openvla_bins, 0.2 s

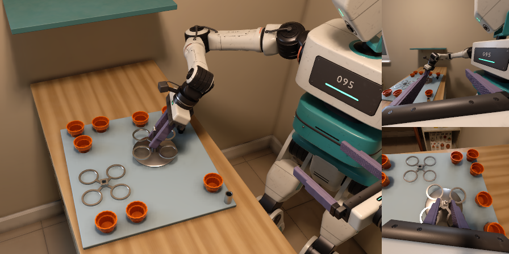R -114 40 1218, -54 67 51, -12 -66 74, 33. L 297 75 880, -49 -54 68, 87 -39 31, 128. Camera 901, 5 -75 -66

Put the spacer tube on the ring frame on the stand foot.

130 108 109 128 127 127 65 128 128 128 128 128 128 255
